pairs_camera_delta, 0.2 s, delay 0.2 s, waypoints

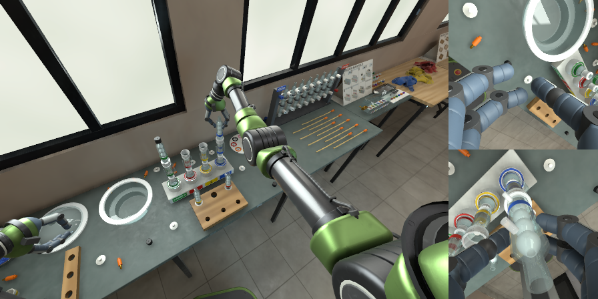R -26 -116 875, 12 72 69, 99 -3 -14, 21, tips 0 -18 143, 12 20 146, -12 20 146. L -486 250 557, 9 32 94, 22 -93 30, 9, tips 0 16 145, 12 -17 147, -12 -2 144. Base. Camera 1692, 0 -67 -74

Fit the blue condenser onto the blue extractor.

R: position x=+0 y=+0 z=+0 rotation rx=-0.4 ry=-0.2 rz=+0.2 grip=+2 thumb thumb_x=+0 thumb_y=-2 thumb_z=+0 index index_x=+0 index_y=+2 index_z=+0 middle middle_x=+0 middle_y=+2 middle_z=+0 | L: position x=-1 y=+0 z=+0 grip=-1 thumb thumb_x=+0 thumb_y=+0 thumb_z=-1 index index_x=+0 index_y=+0 index_z=+0 middle middle_x=+0 middle_y=+0 middle_z=+0 | base forward=+0 left=+0 turn_left=+0.0
